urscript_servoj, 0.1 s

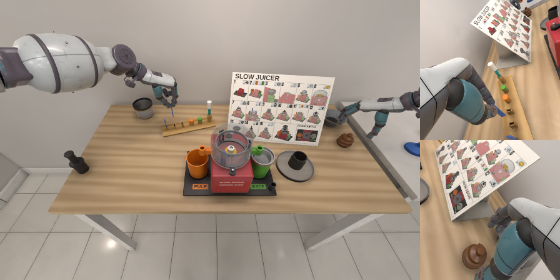R joints 71 63 -41 64 100 -66 -54, 760 -627 106, 0 2 -100, 77 64 1, 95, tips 21 0 153, 34 115 155, 9 116 155. L joints 118 43 -110 78 128 -39 -48, 855 175 159, 4 -8 -100, -45 89 -9, 0, tips 21 -49 153, 25 -68 155, 9 -54 83. Torso joints 465. Base. Head 0 48. Camera 203 0 642, 67 0 -74, 0 -100 0
servoj([1.2311, 1.1062, -0.7077, 1.1136, 1.7471, -1.1476, -0.9454]) # right
rq_move(51) # right
set_thumb([0.021, 0.000, 0.153]) # right
set_index([0.034, 0.115, 0.155]) # right
set_middle([0.009, 0.116, 0.155]) # right
servoj([2.0568, 0.7424, -1.9253, 1.3554, 2.2358, -0.6775, -0.8437]) # left
rq_move(255) # left
set_thumb([0.021, -0.049, 0.153]) # left
set_index([0.025, -0.068, 0.155]) # left
set_middle([0.009, -0.054, 0.083]) # left
set_torso([0.465])
set_base([0.000, 0.000, 0.0000])
set_head([-0.0007, 0.8372])

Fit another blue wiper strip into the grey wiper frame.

servoj([1.2332, 1.1081, -0.7070, 1.1166, 1.7468, -1.1487, -0.9431]) # right
servoj([2.1689, 0.7544, -2.0248, 1.4607, 2.1727, -0.5931, -0.6330]) # left
set_thumb([0.022, -0.056, 0.151]) # left
set_index([0.026, -0.060, 0.152]) # left
set_middle([0.009, -0.054, 0.081]) # left
set_torso([0.464])
set_base([0.000, 0.000, 0.0002])
set_head([-0.0002, 0.8356])
